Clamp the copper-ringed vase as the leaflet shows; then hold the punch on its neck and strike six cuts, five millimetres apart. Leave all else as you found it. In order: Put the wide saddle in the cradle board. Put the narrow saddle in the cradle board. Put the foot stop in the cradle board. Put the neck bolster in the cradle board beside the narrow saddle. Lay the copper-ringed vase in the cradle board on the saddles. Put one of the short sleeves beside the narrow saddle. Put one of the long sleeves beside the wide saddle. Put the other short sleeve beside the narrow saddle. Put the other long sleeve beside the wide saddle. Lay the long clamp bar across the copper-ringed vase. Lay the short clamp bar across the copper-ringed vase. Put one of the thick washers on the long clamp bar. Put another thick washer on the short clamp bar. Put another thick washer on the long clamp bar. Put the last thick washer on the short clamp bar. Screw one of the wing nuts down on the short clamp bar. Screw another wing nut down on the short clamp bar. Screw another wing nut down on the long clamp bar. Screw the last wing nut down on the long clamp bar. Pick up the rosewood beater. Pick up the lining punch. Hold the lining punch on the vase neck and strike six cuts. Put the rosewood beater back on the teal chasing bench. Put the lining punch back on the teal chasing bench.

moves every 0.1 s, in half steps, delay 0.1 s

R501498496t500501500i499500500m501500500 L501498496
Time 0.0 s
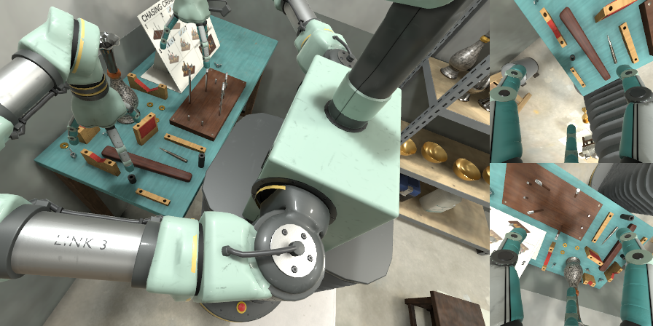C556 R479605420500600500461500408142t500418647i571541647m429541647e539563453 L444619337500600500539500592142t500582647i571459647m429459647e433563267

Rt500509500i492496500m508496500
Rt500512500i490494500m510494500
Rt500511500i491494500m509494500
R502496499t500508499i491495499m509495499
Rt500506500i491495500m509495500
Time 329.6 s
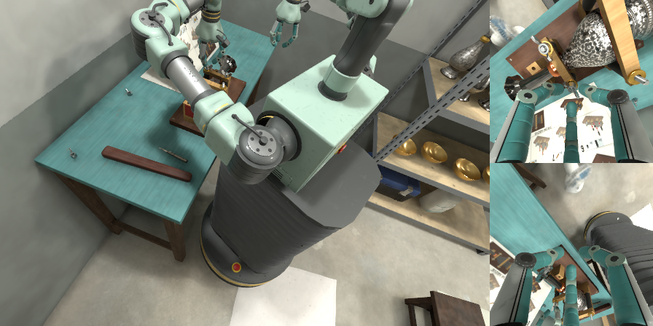C556 R557621479500600500510500400028t500478647i519511647m481511647e624580484 L489635451500600500469500405028t500522646i519489646m481489646e461583387

L501528496t500495500i496502500
L501514496t500495500m504502500
L499502496500502500500t500495500i496502500m504502500
L501498496500506500500t500495500i496502500m504502500
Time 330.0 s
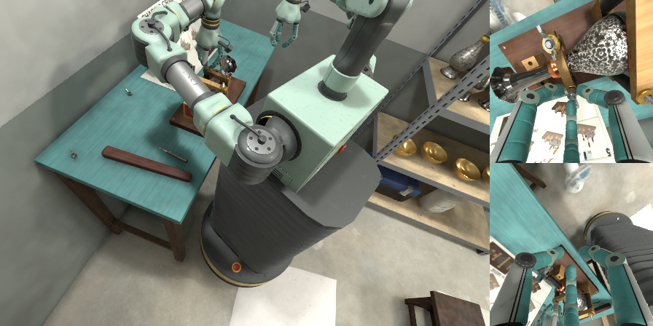C556 R557621479500600500510500400028t500478647i519511647m481511647e624580484 L490640451500600500483500402020t500517646i516491646m484491647e461587387

L501498496500524500500t500499500i496502500m502501500
L501498498500546500500t500501500i495503500m500500499
L501498498500584500500i495504499
L499498498500614500500i495505499
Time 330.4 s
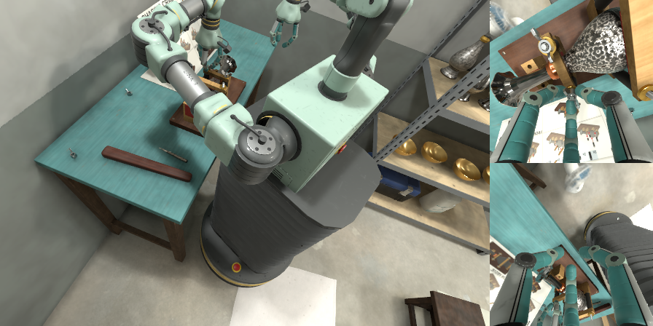C556 R557621479500600500510500400028t500478647i519511647m481511647e624580484 L490640451500600500472500404016t500516647i513491647m486492647e461586387

L499498496500636500500i495506499m499500500
L497498495500644500500i495506499
L497498495500646500500i494507498
L497498495500646500500t500498499i497506498
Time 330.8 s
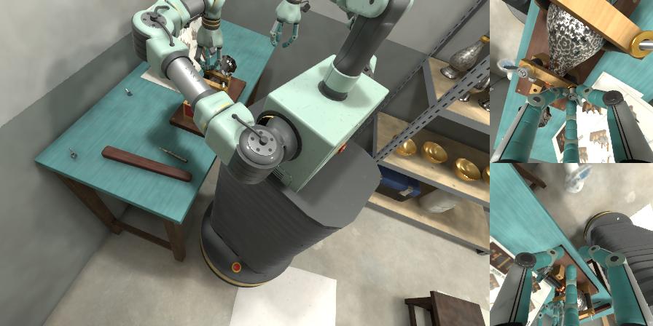C556 R557621479500600500510500400028t500478647i519511647m481511647e624580484 L490641451500600500416500446016t500517647i509491648m486492646e461582387

L497498497500646500500t500493497i492510494m507504497
L497498497502646501500t500487494i485513489m513507493
L496498499502646501500t500485493i482516486m516509491
L498496499502646501500m513507492e504490501
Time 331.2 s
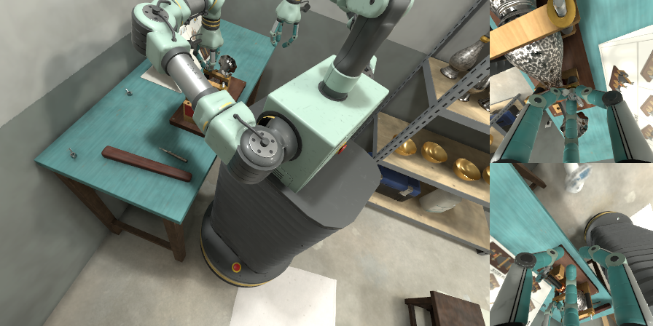C556 R557621479500600500510500400028t500478647i519511647m481511647e624580484 L490641451500600499404500527011t500516647i507490648m489494645e462578386

L498496499500646500500t500486493
L498496501500646500500i484517487
L499496502500646500500
L500496500502646501500
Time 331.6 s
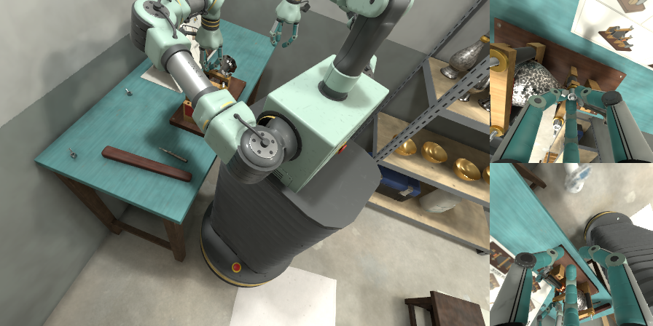C556 R557621479500600500510500400028t500478647i519511647m481511647e624580484 L489641451500600499456501590010t500515646i506490647m490494644e462576386

L502496501502648499500
L502496501502648499500i485518487
L502496501500648500500
L502496501500646500500
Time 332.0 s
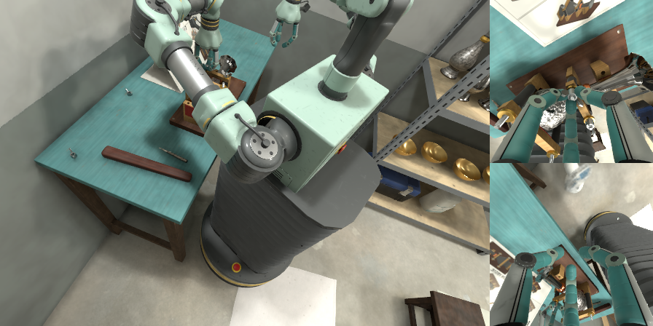C556 R557621479500600500510500400028t500478647i519511647m481511647e624580484 L489641451500600500538500592010t500514646i506490647m490493644e463573386

L504496499500646500500
L504496499501646498500i486519487
L504496499501648498500
L505496497500648500500
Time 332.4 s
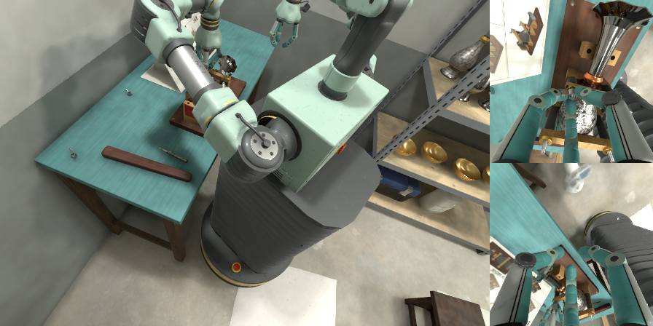C556 R557621479500600500510500400028t500478647i519511647m481511647e624580484 L489641451500600500594500533010t500515646i506490647m490493644e464571386

L505496497500648500500
L505496497500646500500
L505496495500646500500
L504496495500638500500
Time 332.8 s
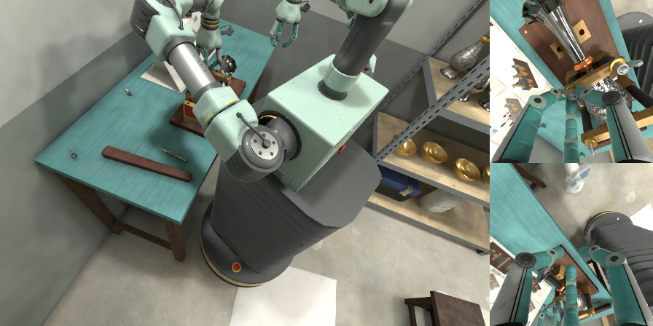C556 R557621480500600500510500400028t500478647i519511647m481511647e624580484 L489641452500600500587500451010t500515646i506490647m490494644e464570386

L504496495500600500500i486520487
L504496495500554500500
hold
L502496494
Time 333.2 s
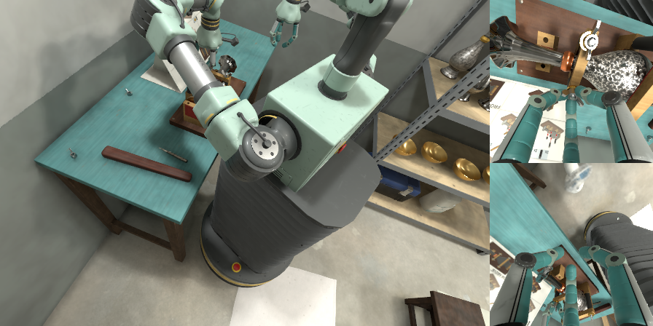C556 R557621480500600500510500400028t500478647i519511647m481511647e624580484 L489641452500600500541500409010t500515646i506490647m490494644e465569386

hold
hold
hold
L502490494t500492496i491510493m507504496
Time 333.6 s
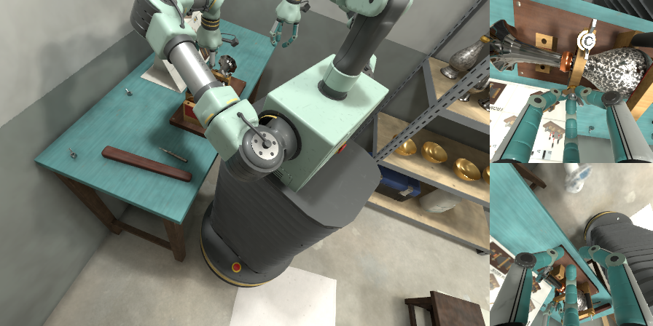C556 R557621479500600500510500400028t500478647i519511647m481511647e624580484 L489641452500600500539501408010t500515646i507490647m490494644e465569386

L502482494t500499500i499501500m501500500
L502466494t500501500i501500500m499499500
L502452494500498500500t500503500i502500500m498499500
L502458494500486500500t500504500i504499500m496499500
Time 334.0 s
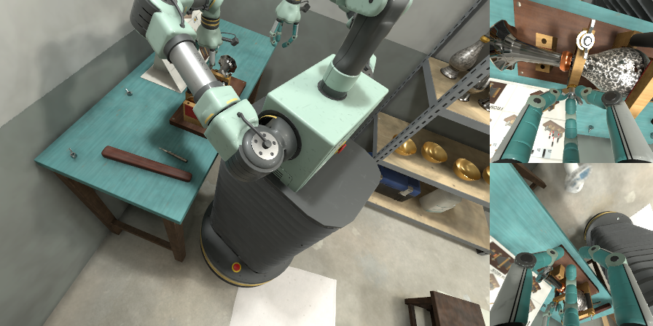C556 R557621479500600500510500400028t500478647i519511647m481511647e624580484 L489639451500600500539500408012t500515647i507489648m489493645e465568386

L501476496500468500500t500507500i510497499m493497500
L501492498500428500500t500504500i511498499m495498501
L500498500500390500500i508500499m496498501e500514506
L501498498501362498500m498499502
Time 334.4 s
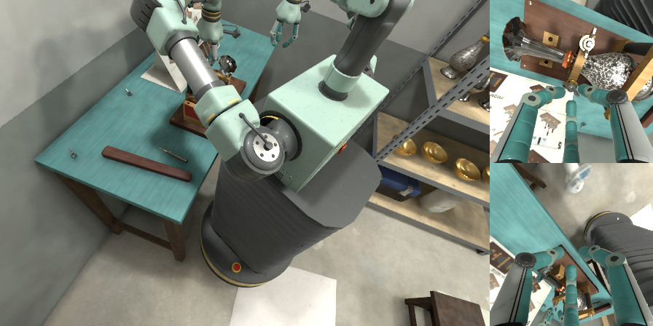C556 R557621479500600500510500400028t500478647i519511647m481511647e624580484 L490634451500600500554500416024t500522647i515487647m484491645e466565385

L499498496501352498500i502501500m498499501
L499498496502350501500
L499498496500350500500
L501498496500350500500
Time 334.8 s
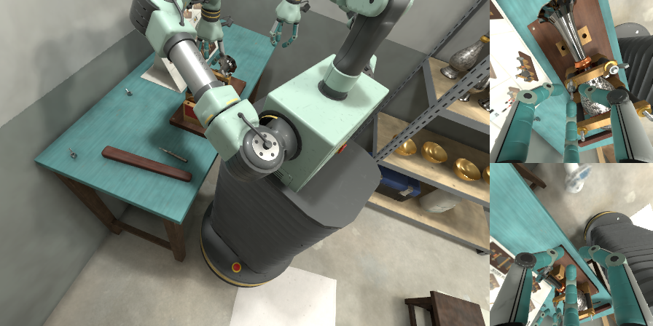C556 R557621479500600500510500400028t500478647i519511647m481511647e624580484 L489634451500600500598500482028t500522647i519488646m482489646e465567385

L501498496500348500500
L501496496500348500500
L501496496500348500500
L501496496500350500500
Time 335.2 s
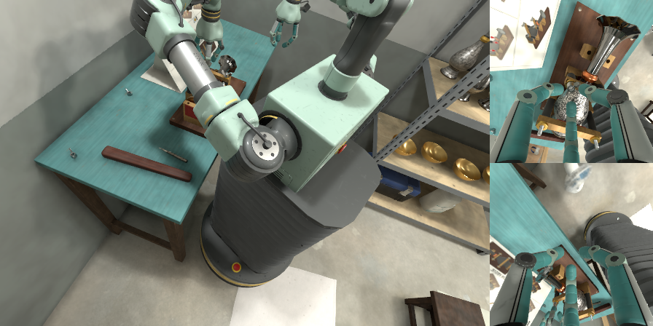C556 R557621479500600500510500400028t500478647i519511647m481511647e624580484 L489634451500600500577500564028t500522647i519488646m481489646e465568385

L501498496500350500500e496520505
L499498498500350500500
L499498498502348501500
L499498498500348500500
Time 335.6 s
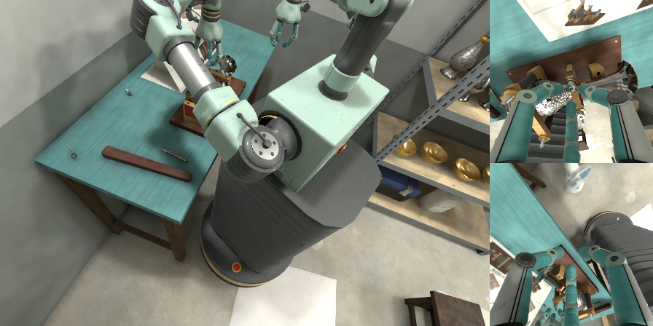C556 R557621479500600500510500400028t500478647i519511647m481511647e624580484 L490634451500600500500500600028t500522647i519488646m481489646e464570386

L501498496500350500500
L501498496500350500500
L501498496500350500500
L501496496500348500500
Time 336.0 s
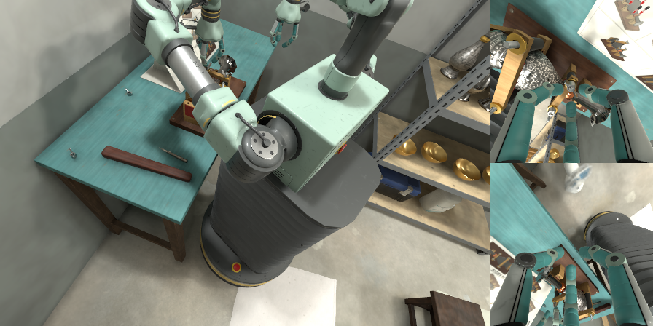C556 R557621479500600500510500400028t500478647i519511647m481511647e624580484 L489634451500600500423500564028t500522647i519488646m481489646e463572386

L501498496500348500500
L499498496500348500500
L501498498500350500500
L499498498500350500500
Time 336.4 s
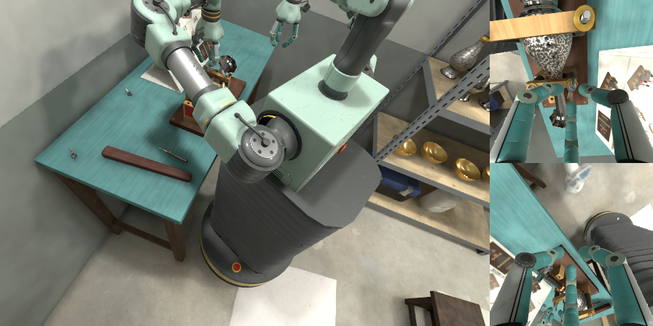C556 R557621479500600500510500400028t500478647i519511647m481511647e624580484 L490634451500600500402500482028t500522647i519488646m481489646e462574386

L501498498500358500500e500530508
L501498496500398500500
L501498496500444500500
hold
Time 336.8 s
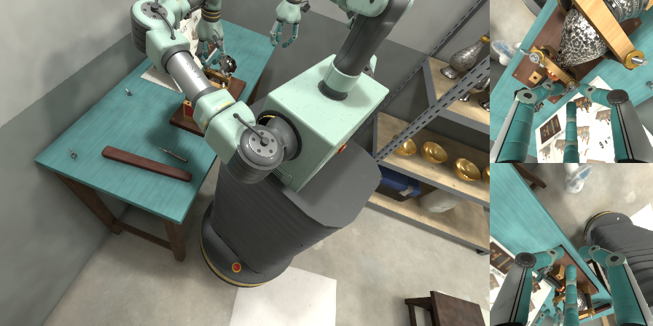C556 R557621479500600500510500400028t500478647i519511647m481511647e624580484 L490634451500600500445500416028t500522647i519488646m481489646e462578386

hold
hold
L499508496500474500500
L499518496500450500500
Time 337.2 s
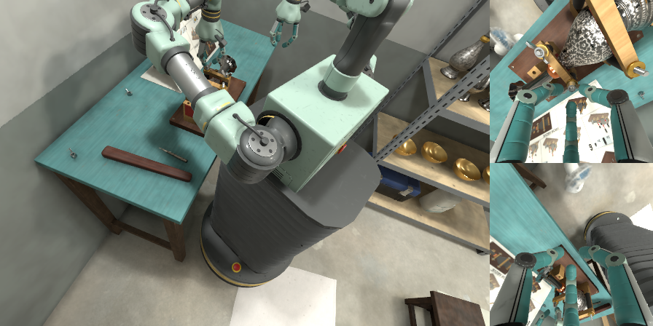C556 R557621479500600500510500400028t500478647i519511647m481511647e624580484 L490634451500600500453500412028t500522647i519488646m481489646e462578386

L499530496500450500500
L499534496502470501500t500496500i497502500m503502500
L501526496t500495500i496503500m504502500
L501514496t500495500m504502500
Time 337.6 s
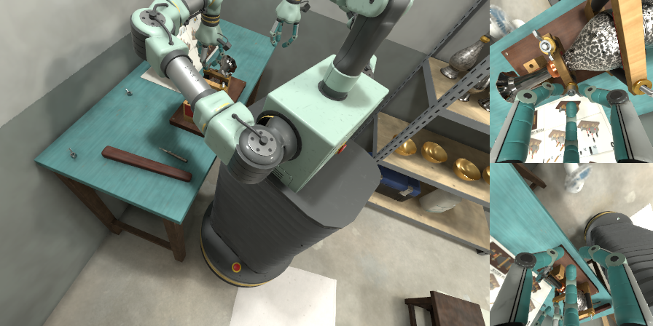C556 R557621479500600500510500400028t500478647i519511647m481511647e624580484 L489639451500600500475500403027t500521647i519489646m482489646e461582387

L501502496500502500500t500499500i496503500m504502500
L501498498500506500500t500501500i496502500m504502500
L499498498500524500500i495502500m504502500
L499498498500546500500t500499500i499500500m501501500
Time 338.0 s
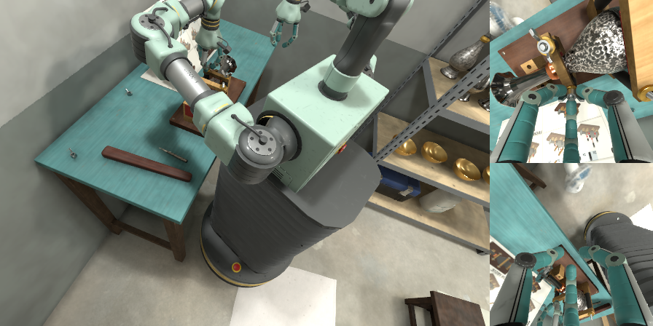C556 R557621479500600500510500400028t500478647i519511647m481511647e624580484 L489641451500600500475500403018t500518647i515492647m486492647e461584387

L499498496500584500500t500494498i494503497m506503497
L499498498500614500500t500489495i489506493m511507493
L499498498500634500500t500485493i483510489m517510489
L501498498500642500500i484509490
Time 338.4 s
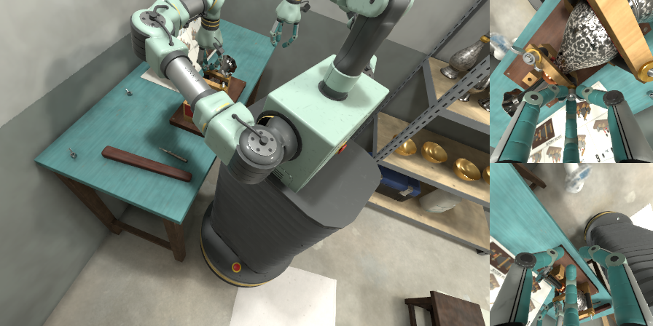C556 R557621479500600500510500400028t500478647i519511647m481511647e624580484 L489641451500600500439500421014t500516646i512493646m487492646e461582386

L499496498500644500500
L499496498500646500500
L500496500500646500500
L500496500502646501500
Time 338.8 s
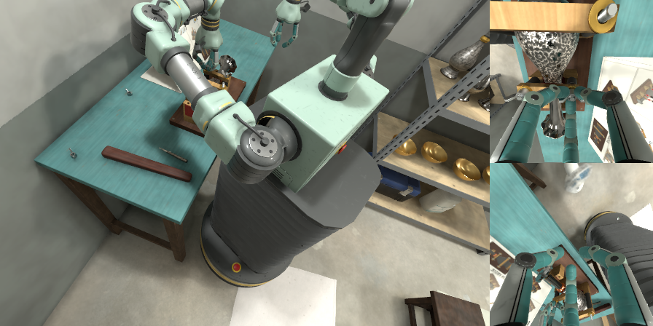C556 R557621479500600500510500400028t500478647i519511647m481511647e624580484 L489641451500600500400500491011t500514645i511494645m488492646e462578386

L500496500502646501500
L501496498502644501500
L501496498500644500500
L502496499500644500500
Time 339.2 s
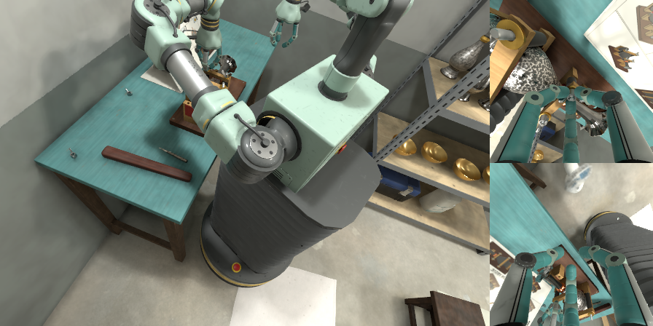C556 R557621479500600500510500400028t500478647i519511647m481511647e624580484 L489641451500600500427500568011t500514645i511494645m488492646e462575386

L502496499500646500500
L502496499500646500500
L502496499500646500500
L503496497500646500500
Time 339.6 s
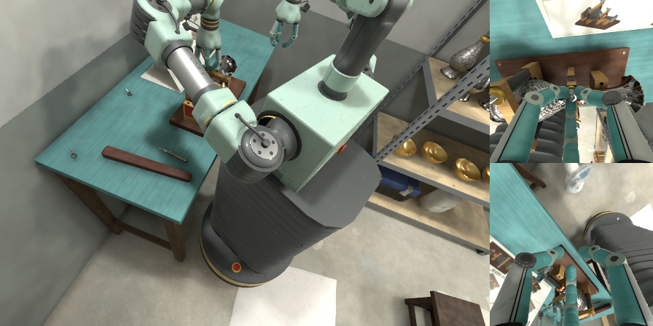C556 R557621479500600500510500400028t500478647i519511647m481511647e624580484 L489641451500600500502500600011t500514645i511494645m488492646e463573386

L503496497500646500500t500491496i488506493m513509492
L503496497502646501500t500493496i490505494m511509493
L503498497500646500500t500491495i488506493m513509492
L504498495500646500500t500489494i487507492m515510490
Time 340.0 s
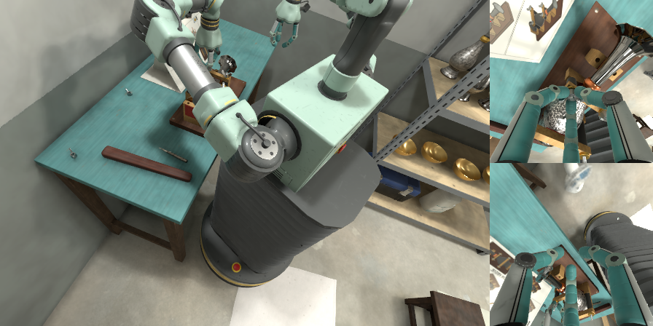C556 R557621479500600500510500400028t500478647i519511647m481511647e624580484 L489641451500600500576500565012t500514646i511494645m488493646e464571386

L504496495500646500500i486508491m516510489
L502496494500644500500
L502496494500644500500m517510490
L502498494500644500500
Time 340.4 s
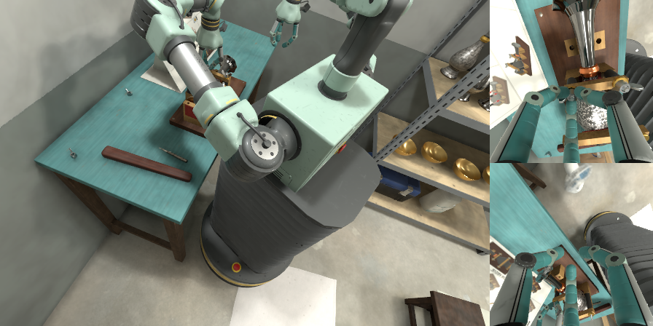C556 R557621480500600500510500400028t500478647i519511647m481511647e624580484 L489641452499600500599501486011t500514645i511494645m487493646e465569386

L500498494500646500500
L500498494500638500500
L498498493498600499500
hold
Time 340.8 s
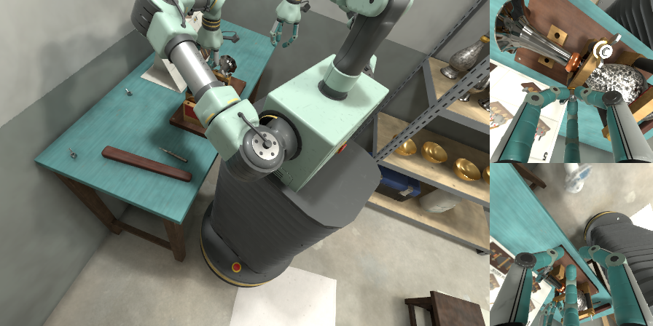C556 R557621479500600500510500400028t500478647i519511647m481511647e624580484 L490641452499600501556501417012t500514645i509494645m485494647e465568386

L493498494
hold
hold
L491498494501472498500i490507493m521508488
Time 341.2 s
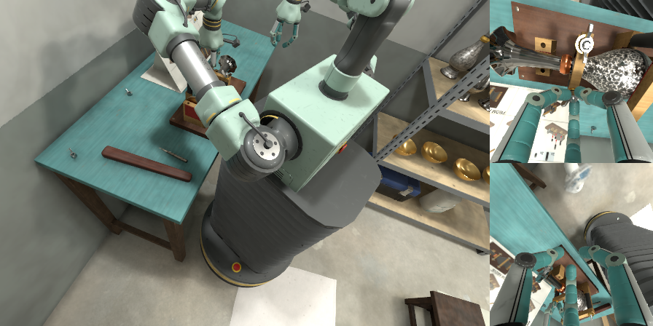C556 R557621479500600500510500400028t500478647i519511647m481511647e624580484 L491641452499600500536500407012t500514645i507495643m482496647e466568386

L491498494501450498500t500493496i495504496m516505491
L491498494501450498500t500502500i505498501m506500497
Lt500508502i510494503m498495500
L496498493500488500500t500508502i510493503m496495501
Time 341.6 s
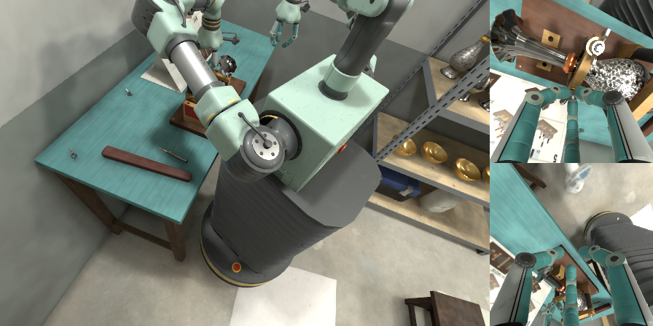C556 R557621479500600500510500400028t500478647i519511647m481511647e624580484 L490641452500600500555500416013t500515645i511495644m485493646e465568386

Lt500508501i508494502m495495500
L497498495i504497501m498498500
Lt500501500i501499500
Lt500499500
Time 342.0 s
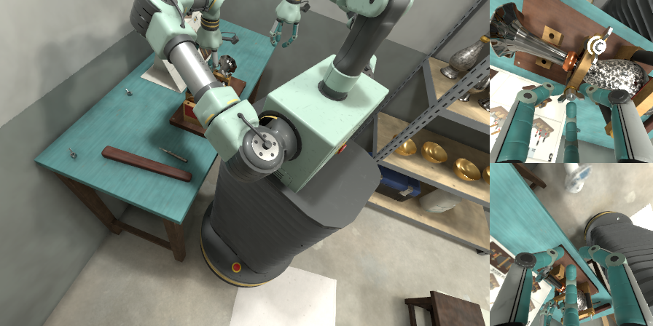C556 R557621479500600500510500400028t500478647i519511647m481511647e624580484 L489641451500600500557500418030t500524647i519489647m481489646e465568386

Lt500498500
hold
hold
L499474496500498500500
L495454495500492500500t500501500i502499500m498499500
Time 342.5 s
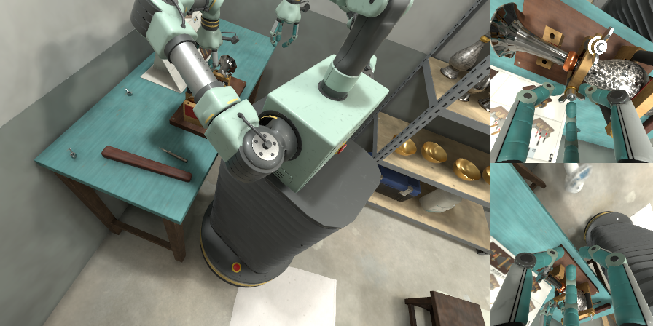C556 R557621479500600500510500400028t500478647i519511647m481511647e624580484 L489641451500600500557500418029t500523647i519489646m481489646e465568386

L479446492500468500500
L459458489500440500500t500501499e488490484
L444474485500414500500
L436482485499404502500
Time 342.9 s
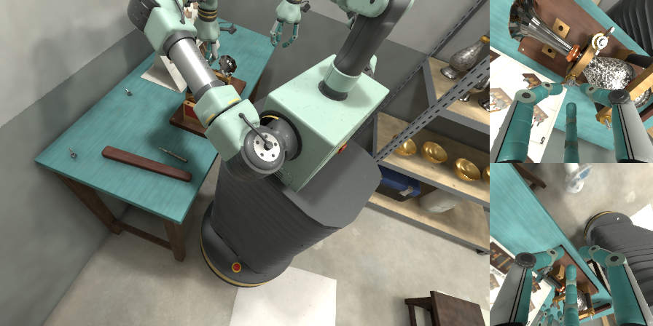C556 R557621479500600500510500400028t500478647i519511647m481511647e624580484 L486634450500600500573500432032t500524646i521488646m479488646e465565384

L434486484499400502500
L436486485499398502500
L436486483499398502500
L436488483499398502500
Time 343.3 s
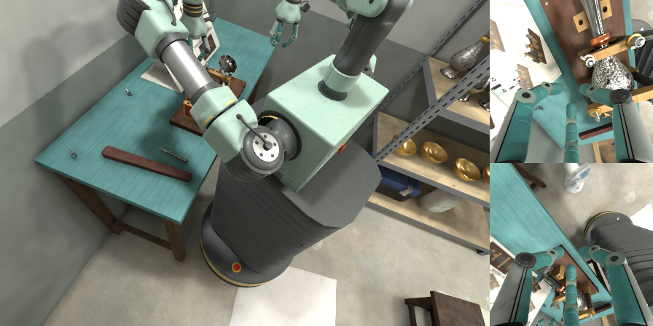C556 R557621479500600500510500400028t500478647i519511647m481511647e624580484 L474632448500600499599500484033t500524646i521488646m479488646e461565380

L434488482500398500500
L434488484500398500500
L434488484500398500500
L434488484499400502500
